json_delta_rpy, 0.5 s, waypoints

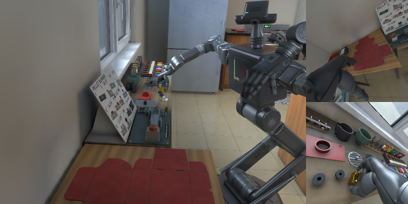R 324 -590 31, 0 0 -100, 64 -77 0, 35, tips 15 12 124, 15 81 125, 6 44 75, -10 40 66, -22 39 60. L 326 427 335, 0 0 -100, -100 0 0, 96, tips 15 12 123, 21 -106 124, 4 -106 125, -13 -107 122, -28 -104 102. Base. Camera 922 1155 630, -27 -89 -36, -96 28 2

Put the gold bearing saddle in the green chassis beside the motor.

{"right": {"position": {"x": 1.4, "y": 1.0, "z": -0.8}, "rotation": {"roll": 0.2, "pitch": -0.5, "yaw": -0.5}, "grip": 0.35, "thumb": {"thumb_x": -0.1, "thumb_y": 2.5, "thumb_z": 0.0}, "index": {"index_x": 0.0, "index_y": -1.9, "index_z": 0.0}, "middle": {"middle_x": 0.5, "middle_y": 0.0, "middle_z": 0.0}, "ring": {"ring_x": 0.1, "ring_y": 0.6, "ring_z": -0.5}, "little": {"little_x": 0.4, "little_y": -0.7, "little_z": 0.0}}, "left": {"position": {"x": 0.4, "y": 0.4, "z": -0.3}}, "base": {"forward": -0.1, "left": 0.4, "turn_left": 0.0}}
